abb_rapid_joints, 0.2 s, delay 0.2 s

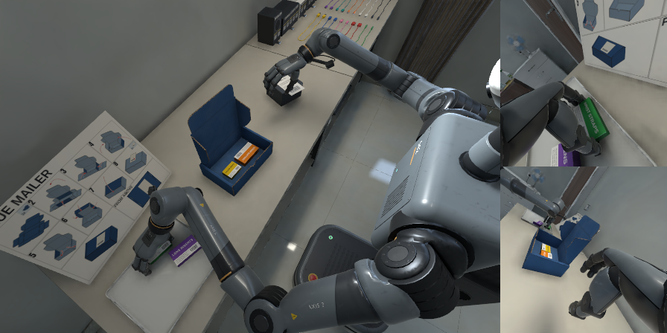R joints 19 60 1 109 98 -65 -30, 582 -260 956, 20 31 -93, 53 76 37, 62, tips 17 8 124, 27 86 125, 6 87 125, -16 86 121. L joints 37 43 -29 81 17 -104 96, 636 417 819, -1 0 -100, -20 -98 0, 86, tips 17 2 124, 28 -97 126, 6 -103 124, -17 -101 121. Torso joints 561. Base. Camera 270 418 1565, 31 -45 -84, -85 -52 -4
T_ROB_R: MoveAbsJ [18.8,59.9,0.7,109.2,97.6,-65.5,-30.3], vmax, fine, tool0;
T_ROB_R: g_MoveTo 62.3;
T_ROB_R: Set_thumb [16.8,7.6,123.6];
T_ROB_R: Set_index [27.1,86.1,124.6];
T_ROB_R: Set_middle [5.6,86.8,124.9];
T_ROB_R: Set_ring [-16.1,86.4,120.9];
T_ROB_L: MoveAbsJ [37.1,43.5,-29.1,80.6,17.3,-103.5,96.1], vmax, fine, tool0;
T_ROB_L: g_MoveTo 85.5;
T_ROB_L: Set_thumb [16.7,1.8,123.7];
T_ROB_L: Set_index [28.2,-97.4,126.1];
T_ROB_L: Set_middle [5.6,-103.1,124.2];
T_ROB_L: Set_ring [-17.5,-101.3,121.3];
Set_torso [560.9];
Set_base [0.0,0.0,0.0];

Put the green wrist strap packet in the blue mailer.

T_ROB_R: MoveAbsJ [18.8,59.9,0.6,109.1,97.6,-65.5,-30.3], vmax, fine, tool0;
T_ROB_R: g_MoveTo 62.6;
T_ROB_R: Set_thumb [16.9,7.5,123.5];
T_ROB_R: Set_index [27.3,86.2,124.5];
T_ROB_R: Set_middle [5.6,86.3,125.0];
T_ROB_R: Set_ring [-16.2,86.2,120.9];
T_ROB_L: MoveAbsJ [37.3,43.3,-29.1,80.2,17.5,-103.4,96.0], vmax, fine, tool0;
T_ROB_L: Set_thumb [16.7,3.8,123.7];
T_ROB_L: Set_index [29.2,-102.4,125.1];
T_ROB_L: Set_middle [5.6,-95.0,124.3];
T_ROB_L: Set_ring [-16.3,-93.5,120.8];
Set_base [0.1,0.0,0.0];
